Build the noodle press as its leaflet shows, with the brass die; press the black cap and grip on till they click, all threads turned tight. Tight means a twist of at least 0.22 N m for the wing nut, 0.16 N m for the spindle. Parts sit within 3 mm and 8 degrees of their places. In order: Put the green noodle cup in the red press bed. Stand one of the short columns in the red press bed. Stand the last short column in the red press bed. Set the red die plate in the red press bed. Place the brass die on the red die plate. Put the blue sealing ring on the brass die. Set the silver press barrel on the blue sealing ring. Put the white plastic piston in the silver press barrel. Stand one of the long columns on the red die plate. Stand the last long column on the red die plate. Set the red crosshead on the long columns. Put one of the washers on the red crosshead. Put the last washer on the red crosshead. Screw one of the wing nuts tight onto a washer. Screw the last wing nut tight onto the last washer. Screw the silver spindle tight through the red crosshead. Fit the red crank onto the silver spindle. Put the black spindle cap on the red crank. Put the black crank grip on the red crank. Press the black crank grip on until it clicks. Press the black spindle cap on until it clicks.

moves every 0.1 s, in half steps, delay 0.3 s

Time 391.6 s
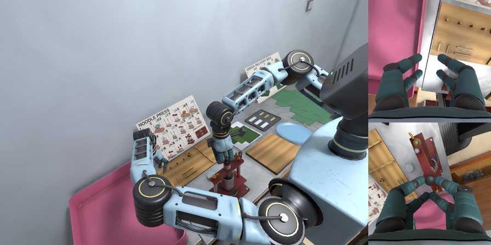C537 R515641366500600499524499403016t519485631i519517631m481505631r481494630e584572399 L440667379500600500569500572028t518522631i519478631m481477631r481523631e465600307

R504508499
R504510499
R504510499
hold
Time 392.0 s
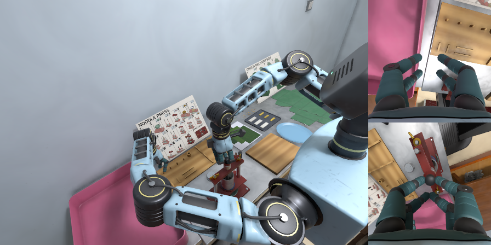C537 R515642366500600499524499403016t519485631i519517630m481505631r481494630e583573399 L440667379500600500569500572028t518522631i519478631m481477631r481523631e465600307

hold
Ri500491497m500492496r500508496
Rt500507497i500489496m500490495r500510495
Rt500509497i500487496m500488494r500512495
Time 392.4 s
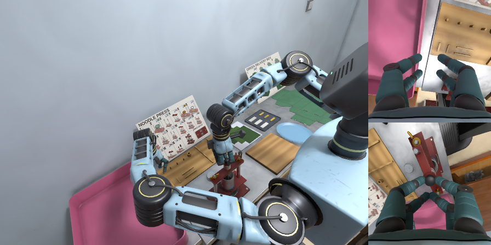C537 R515643366500600499524499403015t519485631i519516630m481505630r481494630e583573399 L440667379500600500569500572028t518522631i519478631m481477631r481523631e465600307

Rt500510496i500485494m500486492r500513493
Rt500505499i500492498m500493497r500507497
Rt500499500i500501500m500501500r500499500
Rt500498500i500503500m500503500r500498500
Rt500496500i500504500m500504500r500496500
Rt500490500i500510500m500515500r500486500
Ri500508500m500515500r500486500
Rt500496500i500503500
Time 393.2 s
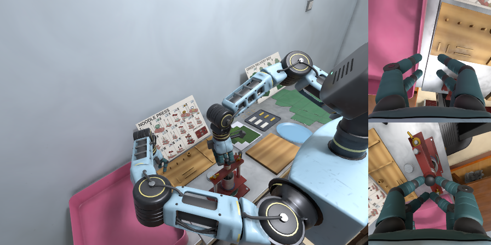C537 R515643366500600499524499403019t519484631i519518630m481507631r481492630e583573399 L440667379500600500569500572028t518522631i519478631m481477631r481523631e465600307

Ri500499500m500506500r500494500
hold
hold
R503486500m500501500
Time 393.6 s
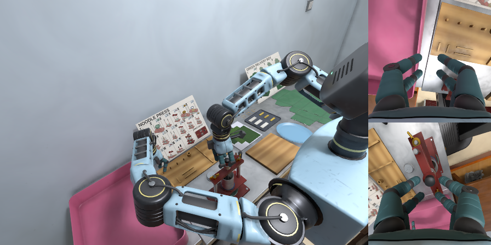C537 R515643366500600499524499403034t519475631i519525631m481521631r481479630e583573399 L440667379500600500569500572028t518522631i519478631m481477631r481523631e465600307

R503466500
R504448502t500497500i500503500m500504500r500496500
R508438507
R516446525
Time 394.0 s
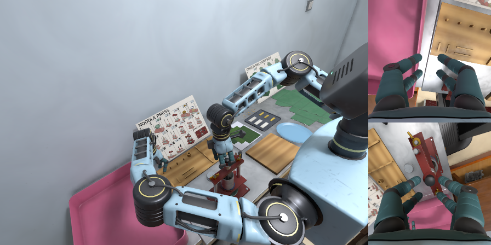C537 R515642366500600499524499403032t519476631i519524631m481523631r481477631e583572399 L440667379500600500569500572028t518522631i519478631m481477631r481523631e465600307

R528466551
R541486574500502500500
R549502588
R546510581
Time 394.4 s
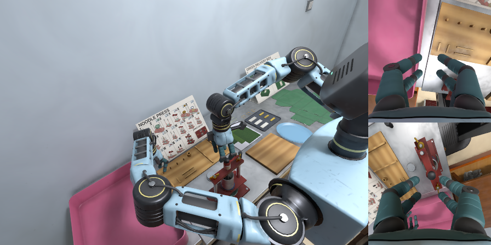C537 R517633370500600499524499403037t519473631i519526631m481526631r481473631e587570400 L440667379500600500569500572028t518522631i519478631m481477631r481523631e465600307

R536516561499502498500
R528530547
R526550548
R531576562502502499500e525524534
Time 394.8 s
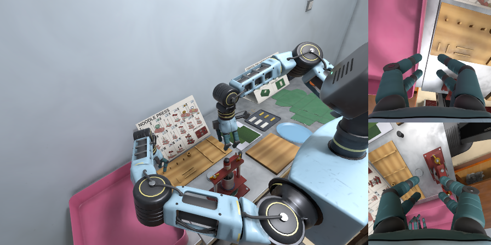C537 R524634383500600498523499403038t519473631i519527631m481527631r481473631e596570408 L441667379500600500569500572028t518522631i519478631m481477631r481523631e465600307

R541600574
R545614584500504500500
R549620586
R546622585
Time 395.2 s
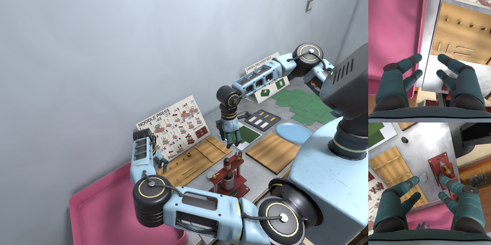C537 R528645393500600498522498402038t519473631i519527631m481527631r481473631e600574414 L440667379500600500569500572028t518522631i519478631m481477631r481523631e465600307

R546622585501502502500
R546622585
R546620585501502502500
R542614573
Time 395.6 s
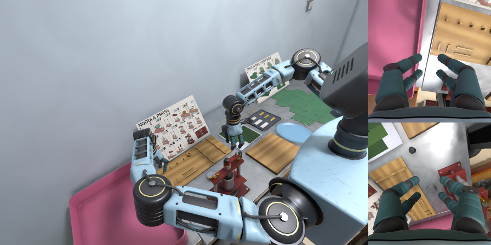C537 R535665407500600498520498402038t519473631i519527631m481527631r481473631e606583421 L441667379500600500569500572028t518522631i519478631m481477631r481523631e465600307

R532602553500502500500
R518582531
R508556514e496542508
R502534503e496532505
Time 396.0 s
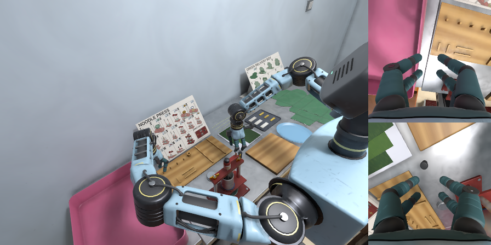C537 R542685420500600497519497402038t519473631i519527631m481527631r481473631e609593426 L441667379500600500569500572028t518522631i519478631m481477631r481523631e465600307

R503516500e501522504
hold
hold
R502500499
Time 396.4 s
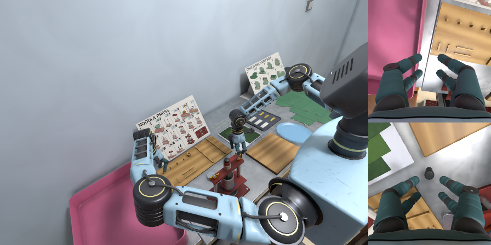C537 R543693422500600497519497402038t519473631i519527631m481527631r481473631e609599427 L440667379500600500569500572028t518522631i519478631m481477631r481523631e465600307

hold
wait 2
R500512497
R500526497502500499500
R500542497
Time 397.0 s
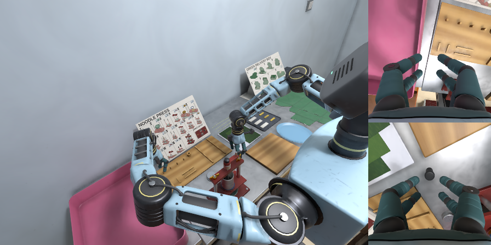C537 R543693422500600498519498402038t519473631i519527631m481527631r481473631e609599427 L440667379500600500569500572028t518522631i519478631m481477631r481523631e465600307

R502550499
R502544499
R503534498e496528501
R503518500
